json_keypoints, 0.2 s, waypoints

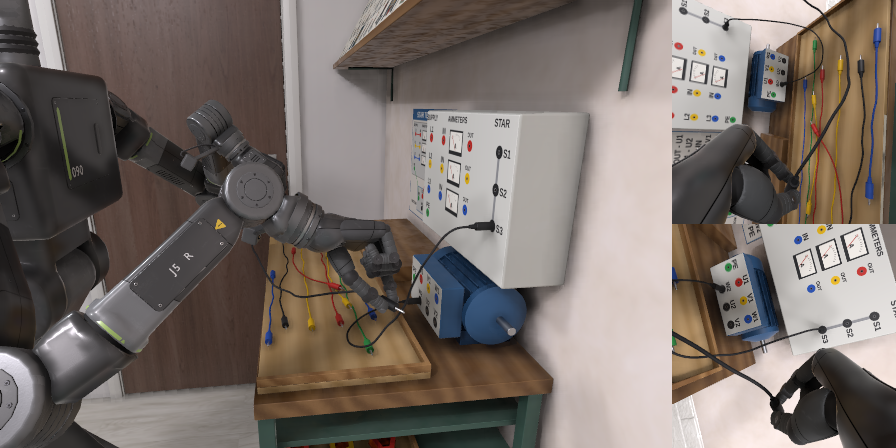R 535 -261 171, 46 -35 -82, 82 53 23, 1, tips 13 35 125, 17 57 126, 7 44 64, -10 43 57, -22 41 52. L 373 163 200, 23 44 -87, -79 61 10, 3, tips 15 -30 125, 16 -53 126, 7 -44 66, -10 -43 58, -21 -41 53. Base. Camera 415 -754 418, 11 96 -28, 99 -11 -1
{"right": {"points": [479.9, -219.9, 269.5, 526.4, -266.9, 168.8, 543.4, -255.8, 173.6], "thumb": [13.0, 34.7, 124.7], "index": [16.6, 56.6, 126.2], "middle": [6.7, 44.5, 63.7], "ring": [-9.9, 42.8, 56.9], "little": [-22.0, 41.4, 51.8]}, "left": {"points": [345.8, 110.0, 304.6, 364.2, 169.9, 201.6, 382.7, 155.7, 199.3], "thumb": [15.4, -30.0, 124.6], "index": [16.4, -52.8, 125.8], "middle": [6.6, -44.0, 65.7], "ring": [-9.6, -42.6, 58.1], "little": [-21.5, -40.8, 52.7]}, "base": [0.0, 0.0, 0.000]}

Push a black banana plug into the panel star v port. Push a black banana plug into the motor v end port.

{"right": {"points": [532.0, -247.8, 256.0, 584.4, -285.9, 154.5, 599.7, -274.3, 160.0], "thumb": [15.2, 47.9, 120.8], "index": [18.3, 43.3, 121.3], "middle": [6.7, 44.9, 63.0], "ring": [-10.0, 42.9, 56.7], "little": [-21.9, 41.3, 51.1]}, "left": {"points": [353.2, 61.5, 314.6, 378.9, 111.2, 208.0, 393.1, 97.1, 206.7], "thumb": [16.4, -43.5, 121.1], "index": [17.6, -46.3, 122.9], "middle": [6.6, -44.5, 64.2], "ring": [-10.6, -42.6, 56.6], "little": [-21.4, -41.3, 52.1]}, "base": [0.1, 0.0, 0.000]}
